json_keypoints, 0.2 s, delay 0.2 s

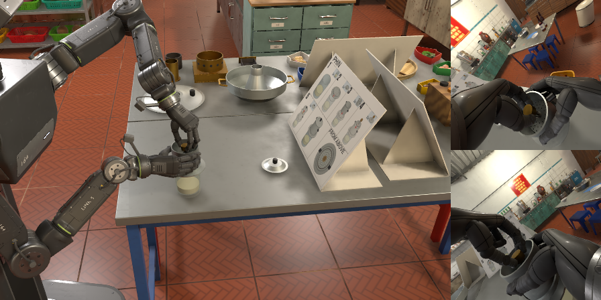R 480 132 141, 41 91 -12, 91 -41 0, 72, tips 12 -4 104, 17 81 106, 4 81 105, -10 80 102, -23 78 90. L 479 135 161, -2 2 -100, -92 39 2, 14, tips 12 -26 104, 21 -52 105, 5 -53 105, -8 -34 48, -18 -34 44. Base. Camera 726 -898 836, -11 83 -55, 99 13 0
{"right": {"points": [431.1, 23.9, 155.9, 437.8, 151.5, 141.1, 522.1, 113.5, 141.2], "thumb": [12.5, -4.0, 104.2], "index": [16.9, 81.1, 105.5], "middle": [3.9, 81.0, 105.1], "ring": [-10.5, 80.4, 102.3], "little": [-22.6, 78.5, 90.1]}, "left": {"points": [480.8, 132.3, 280.5, 463.0, 141.3, 161.0, 494.7, 128.1, 160.2], "thumb": [12.3, -26.0, 104.2], "index": [20.9, -52.5, 105.1], "middle": [5.5, -53.4, 104.7], "ring": [-8.2, -34.2, 48.1], "little": [-18.0, -33.7, 43.8]}, "base": [0.0, 0.0, 0.000]}

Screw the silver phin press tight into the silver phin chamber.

{"right": {"points": [431.8, 24.6, 154.8, 445.4, 149.1, 140.1, 516.0, 117.3, 140.1], "thumb": [9.9, 17.0, 105.3], "index": [16.9, 71.2, 106.5], "middle": [4.3, 75.1, 105.1], "ring": [-10.0, 76.9, 102.1], "little": [-22.6, 78.3, 90.1]}, "left": {"points": [480.5, 134.1, 280.9, 477.9, 145.2, 161.0, 482.7, 125.5, 160.8], "thumb": [14.4, -42.1, 98.8], "index": [19.2, -44.8, 102.4], "middle": [5.2, -47.0, 102.8], "ring": [-8.3, -33.8, 48.6], "little": [-17.7, -33.8, 43.8]}, "base": [0.0, -0.1, 0.000]}
